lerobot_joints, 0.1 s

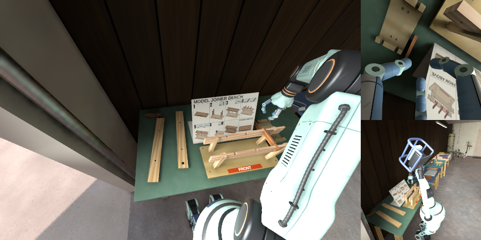R joints 43 34 80 6 60 -136, 409 -394 181, -1 -1 -100, 0 100 -1, 37, tips 0 -27 146, 23 13 146, -23 14 146. Torso joints 267. Base. Head -10 52. Camera 47 197 709, 61 -11 -79, -17 -99 0
{"j1.pos": 43.3, "j2.pos": 34.0, "j3.pos": 80.0, "j4.pos": 5.9, "j5.pos": 60.1, "j6.pos": -136.1, "grip.pos": 26, "thumb_x.pos": 0.0, "thumb_y.pos": -26.9, "thumb_z.pos": 146.3, "index_x.pos": 22.7, "index_y.pos": 13.3, "index_z.pos": 146.4, "middle_x.pos": -23.3, "middle_y.pos": 13.5, "middle_z.pos": 146.3, "t1.pos": 267.2, "forward.pos": 0.0, "left.pos": 0.0, "turn_left.pos": 0.0, "pan.pos": -9.9, "tilt.pos": 51.9}

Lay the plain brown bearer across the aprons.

{"j1.pos": 42.3, "j2.pos": 40.7, "j3.pos": 75.1, "j4.pos": 6.3, "j5.pos": 57.8, "j6.pos": -137.0, "grip.pos": 27, "thumb_x.pos": 0.0, "thumb_y.pos": -27.0, "thumb_z.pos": 146.3, "index_x.pos": 22.8, "index_y.pos": 13.4, "index_z.pos": 146.4, "middle_x.pos": -23.9, "middle_y.pos": 13.7, "middle_z.pos": 146.7, "t1.pos": 267.2, "forward.pos": 0.1, "left.pos": 0.0, "turn_left.pos": 0.0, "pan.pos": -9.9, "tilt.pos": 51.9}
